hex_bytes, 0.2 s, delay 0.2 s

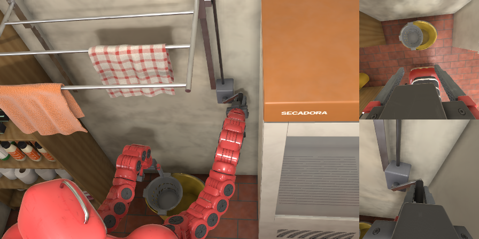R 38 1325 916, 17 47 86, 98 -18 -9, 22. L -388 1584 716, 0 100 0, 100 0 -9, 80. Camera 2384, -14 84 53, 99 16 0

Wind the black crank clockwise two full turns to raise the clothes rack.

66473E8F28018017FFCE27FE7FE7FF8008007FE000
